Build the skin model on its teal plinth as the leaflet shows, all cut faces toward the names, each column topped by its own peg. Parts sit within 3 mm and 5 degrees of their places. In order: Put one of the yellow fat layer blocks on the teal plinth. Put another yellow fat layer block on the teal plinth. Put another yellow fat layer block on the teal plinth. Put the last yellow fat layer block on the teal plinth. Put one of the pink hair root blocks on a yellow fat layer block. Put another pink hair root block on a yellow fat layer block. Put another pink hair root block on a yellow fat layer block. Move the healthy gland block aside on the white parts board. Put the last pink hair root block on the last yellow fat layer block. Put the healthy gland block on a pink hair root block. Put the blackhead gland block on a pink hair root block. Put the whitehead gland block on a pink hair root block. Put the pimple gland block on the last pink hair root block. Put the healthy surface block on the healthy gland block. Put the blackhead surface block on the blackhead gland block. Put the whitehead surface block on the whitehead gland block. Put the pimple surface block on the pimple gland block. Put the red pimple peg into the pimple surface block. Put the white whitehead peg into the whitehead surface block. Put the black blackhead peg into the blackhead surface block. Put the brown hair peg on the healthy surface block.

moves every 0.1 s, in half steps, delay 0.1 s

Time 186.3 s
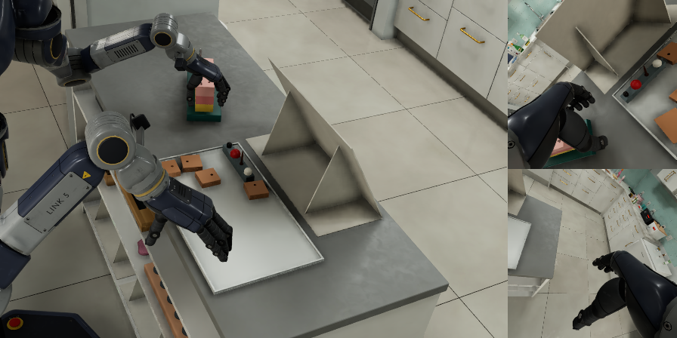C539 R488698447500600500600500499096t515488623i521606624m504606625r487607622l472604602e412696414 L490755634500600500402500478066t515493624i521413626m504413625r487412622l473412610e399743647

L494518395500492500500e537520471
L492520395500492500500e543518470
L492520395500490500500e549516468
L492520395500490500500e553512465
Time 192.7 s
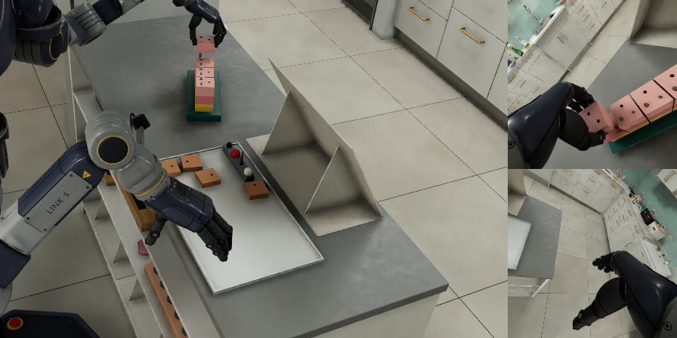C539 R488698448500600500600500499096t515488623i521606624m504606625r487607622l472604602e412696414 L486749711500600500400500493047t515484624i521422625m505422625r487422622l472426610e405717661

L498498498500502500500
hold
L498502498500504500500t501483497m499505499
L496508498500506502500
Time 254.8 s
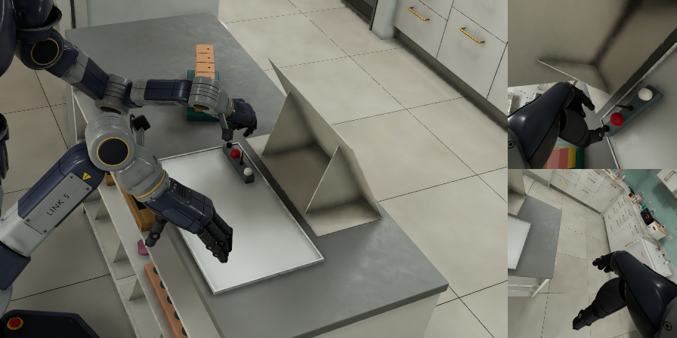C539 R488698447500600500600500499096t515488623i521606624m504606625r487607622l472604602e412696414 L512767615491593536409506460023t515480625i515427625m506457575r490460566l478461560e430747626

hold
hold
hold
hold
hold
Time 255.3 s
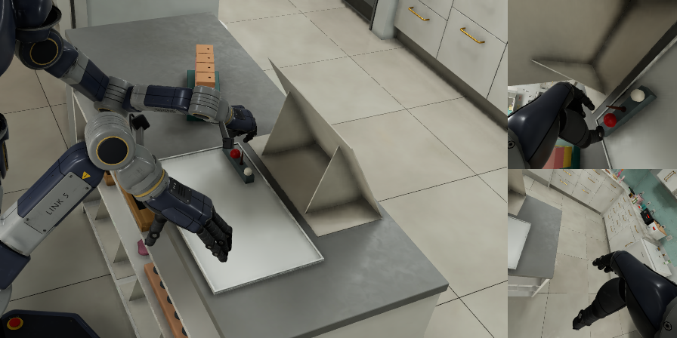C539 R488698447500600500600500499096t515488623i521606624m504606625r487607622l472604602e412696414 L512769614491592537409507459023t515480625i515427625m506457575r490460566l478461560e430748625

L498500504
hold
hold
hold
L498514502498498502500
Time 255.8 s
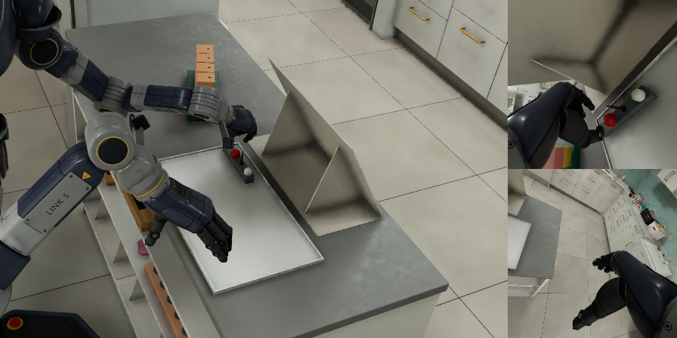C539 R488698447500600500600500499096t515488623i521606624m504606625r487607622l472604602e412696414 L512769614491593537409507459023t515480625i515427625m506457575r490460566l478461560e430748625

L498528502
L498536500
L498536500
L498528502
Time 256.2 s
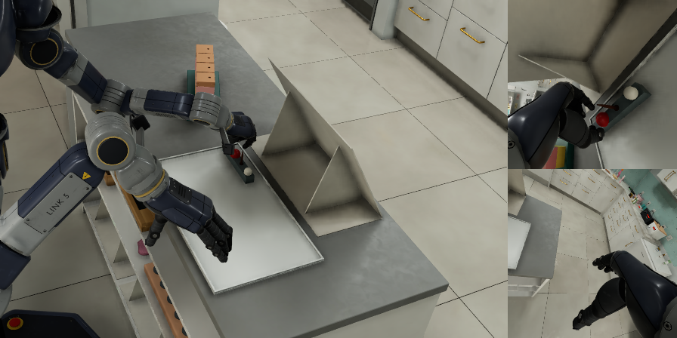C539 R488698447500600500600500499096t515488623i521606624m504606625r487607622l472604602e412696414 L512775614490593536409506458023t515480625i515427625m506457575r490460566l478461560e428750624

L498516502
L498506502
hold
hold
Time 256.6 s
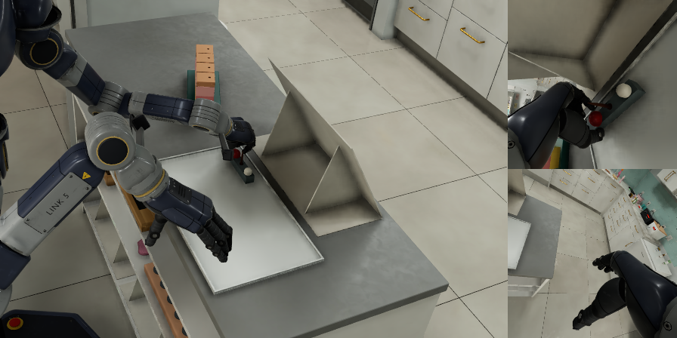C539 R488698447500600500600500499096t515488623i521606624m504606625r487607622l472604602e412696414 L512779614490593536409506458023t515480625i515427625m506457575r490460566l478461560e427751623

Lt500494500i500504500
Li500505500
Lt500494500i500505500
Lt500495500i500505500
Lt500500499i500505500
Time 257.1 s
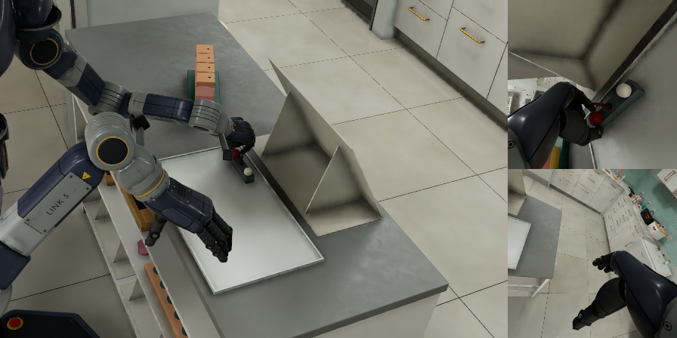C539 R488698447500600500600500499096t515488623i521606624m504606625r487607622l472604602e412696414 L512779614490593536409506458016t515475625i515431626m506457575r490460566l478461560e427751623

Lt500501500i500505500
Lt500496499i500502499
Lt501490498i501505498m500500498r500500498l501500499
Lt501486497i501509497m500500497r500500497l501500497
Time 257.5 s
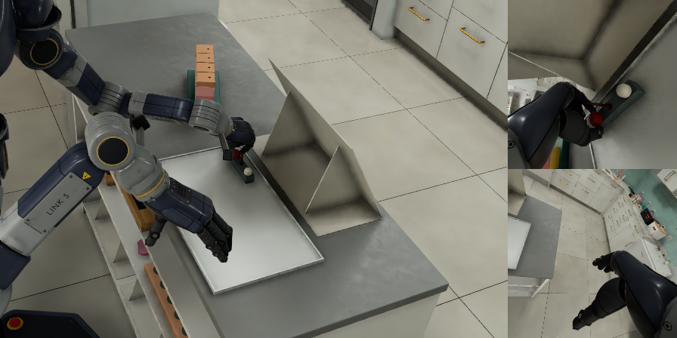C539 R488698447500600500600500499096t515488623i521606624m504606625r487607622l472604602e412696414 L512779614490593536409506458015t515475625i515434625m506457575r490460566l478461560e427751623

Lm500500497
Lm500500497r500500497l501500497
Lm500500497r500500497
Lm500500497l500500498
Lm500500497r500500497l500500498
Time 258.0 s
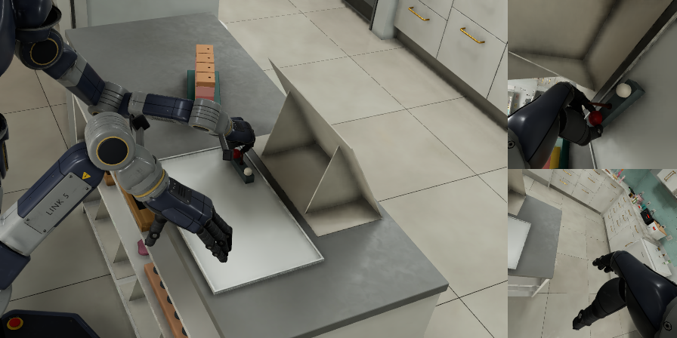C539 R488698447500600500600500499096t515488623i521606624m504606625r487607622l472604602e412696414 L512779614490593536409506458013t515473624i515434625m506457570r490460561l479461556e427751623

hold
L500498502m500500497r500499497l500499498
L500488502
L498476502m500500497r500499498l500499498
L498466500e513486509
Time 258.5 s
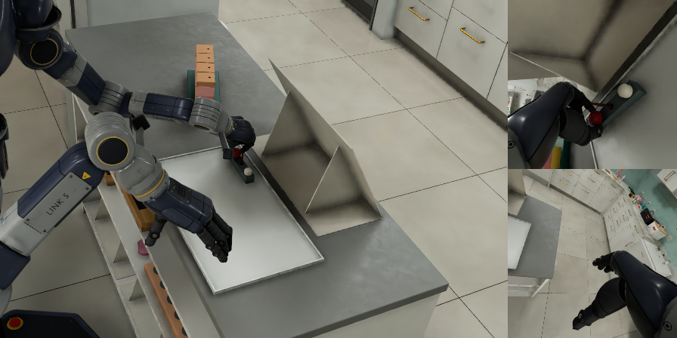C539 R488698447500600500600500499096t515488623i521606624m504606625r487607622l472604602e412696414 L512777614490593536409506458013t515473624i515434625m506457565r490459558l479460553e427751623

L498460502
L497442510m500499499r499499499l500499499
L494426522
L486424545
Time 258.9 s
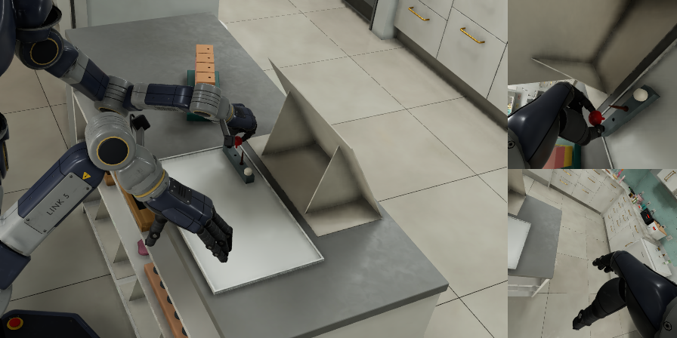C539 R488698447500600500600500499096t515488623i521606624m504606625r487607622l472604602e412696414 L512766615490593536409506458013t515473624i515434625m506456563r490459556l478459551e430748625

L479432572m500499499r500498499
L476448590e478482542
L473464600e470486543
L472470604500498500500e466490539
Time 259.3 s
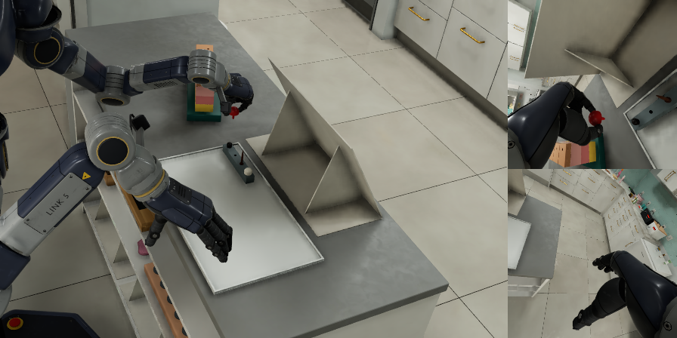C539 R488698447500600500600500499096t515488623i521606624m504606625r487607622l472604602e412696414 L508753631490593536409506458014t515473624i515434625m506455562r490457556l478458551e428744632

L473472602
L473470602
L473472602500498500500
L472476604
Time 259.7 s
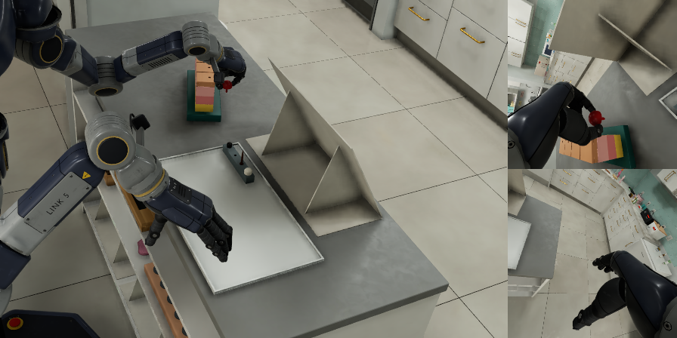C539 R488698447500600500600500499096t515488623i521606624m504606625r487607622l472604602e412696414 L503748651489593536410506457014t515473624i515434625m506455562r490457556l478458551e421742640

L472482604e469484529
L472488606e467484529
L470492606e472484524
L470494606e476484522
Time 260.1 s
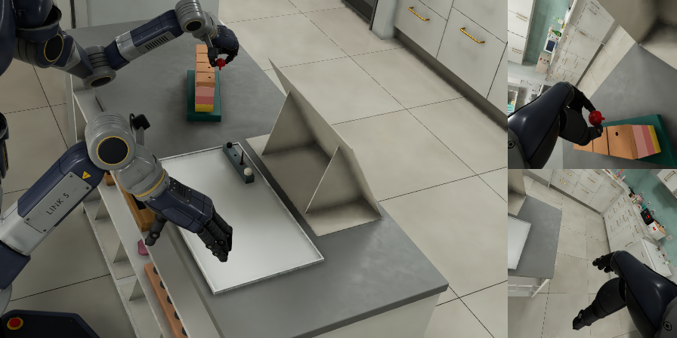C539 R488698447500600500600500499096t515488623i521606624m504606625r487607622l472604602e412696414 L497744677489593535410506457014t515473624i515434625m506455562r490457556l478458551e414739646

L472494604e480482520
L472494604500498498500e486478521
L473494602e488476521
L474502588502498500500
